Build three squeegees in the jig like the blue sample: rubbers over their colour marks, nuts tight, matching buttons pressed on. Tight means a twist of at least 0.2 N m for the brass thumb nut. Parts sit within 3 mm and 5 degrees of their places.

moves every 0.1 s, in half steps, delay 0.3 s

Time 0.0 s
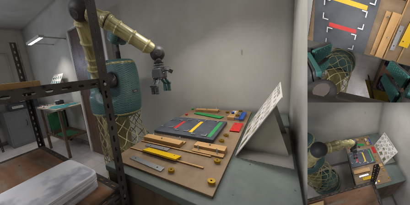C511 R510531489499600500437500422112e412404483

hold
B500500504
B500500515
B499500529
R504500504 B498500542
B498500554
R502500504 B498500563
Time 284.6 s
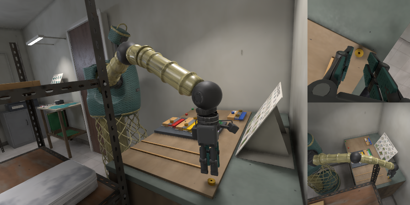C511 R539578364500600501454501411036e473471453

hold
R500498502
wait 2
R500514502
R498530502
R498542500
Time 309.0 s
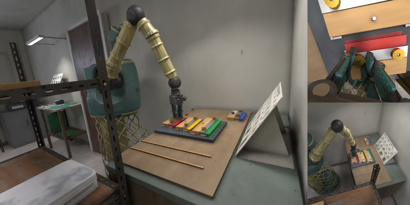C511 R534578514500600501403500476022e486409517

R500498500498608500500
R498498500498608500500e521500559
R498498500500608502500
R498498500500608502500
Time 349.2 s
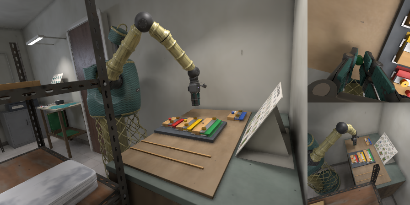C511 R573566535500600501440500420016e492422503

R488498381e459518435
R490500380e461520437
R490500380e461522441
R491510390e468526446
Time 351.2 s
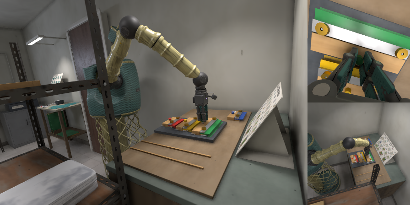C511 R567575477499600501439500420016e477436473

R498508500
R498506502
R500504502
R500504502
R500506500
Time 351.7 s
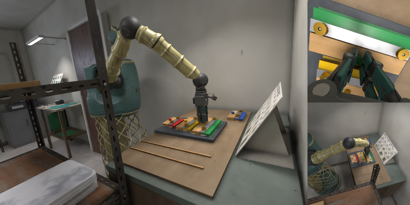C511 R566576477499600501439500420016e478437473

R500508500
R500510502
hold
hold
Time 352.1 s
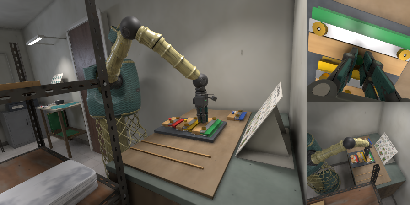C511 R567578477500600500439500420016e478438473

hold
R500502502
R500506500
R500508500
R500512500
R500516502
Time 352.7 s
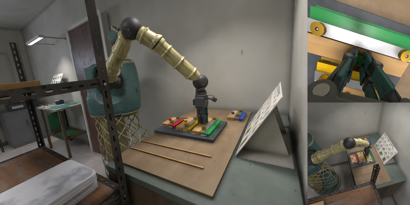C511 R567578477499600500439500420016e479438473

R500520502
R500522500
R500524502
hold
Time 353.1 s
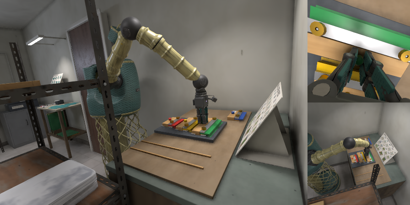C511 R567579477500600500439500420016e479438474

hold
hold
R500512502
R500502502e496502494
R500500502e496502494
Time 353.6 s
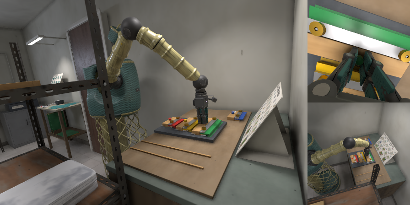C511 R567579477500600500439500420016e480438474

Re498500498
hold
hold
R500500502500500500526
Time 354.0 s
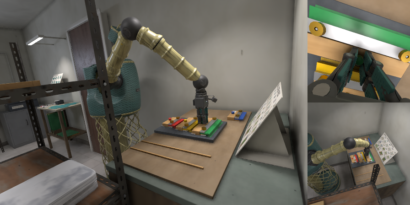C511 R567579477500600500439500420016e479438473

hold
hold
R500498500
R498488500
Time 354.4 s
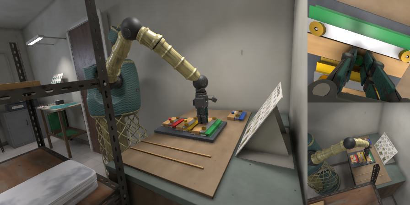C511 R567579477500600500440500420039e479438474

R500472500
R496448502
R493424507e462462501
R476416520e450450504
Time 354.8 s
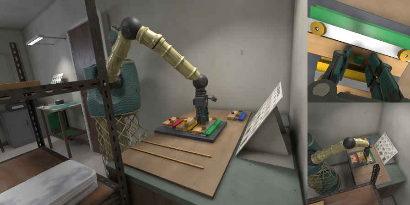C511 R567576477500600500439500420042e478437474

R451422536e441440513
R430432552e435434517
R421442560e433436519
R417450563e433440521
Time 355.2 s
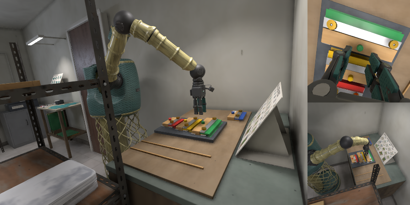C511 R561559481500600500439500420042e467425476

R415454563e432444523
R420456558e434450523
R428460554e441458521
R443468543e453470516
